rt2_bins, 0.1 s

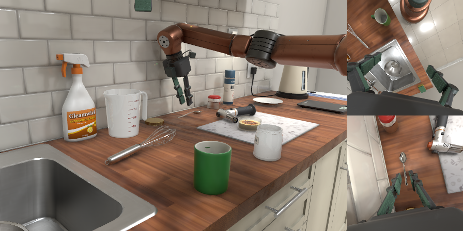R 474 -815 75, -26 -27 -93, -73 69 1, 27. L 589 -12 357, 0 0 -100, 0 100 0, 138. Camera 551 393 317, -2 -97 -25, -100 2 2

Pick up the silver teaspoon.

0 128 127 125 128 128 127 204 128 128 128 128 128 128 0
